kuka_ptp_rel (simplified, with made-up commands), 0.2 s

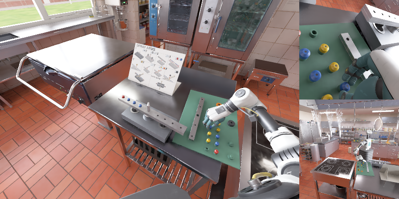R joints 7 60 61 -84 93 73, 349 -475 34, 0 0 -100, 17 99 0, 17, tips 15 32 124, 23 64 126, 6 63 125, -10 40 66, -22 39 60. Torso joints 435. Base. Head -17 44. Camera 71 -31 622, 69 -21 -69, -29 -96 0

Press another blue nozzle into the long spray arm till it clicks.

PTP_REL {A1 0.41, A2 -0.32, A3 -0.43, A4 -0.47, A5 0.18, A6 -0.21}
GRIP(8.9)
SET_thumb({thumb_x 0.0, thumb_y 1.1, thumb_z 0.9})
SET_index({index_x 0.0, index_y -3.5, index_z 0.1})
SET_middle({middle_x 0.0, middle_y -3.5, middle_z 0.1})
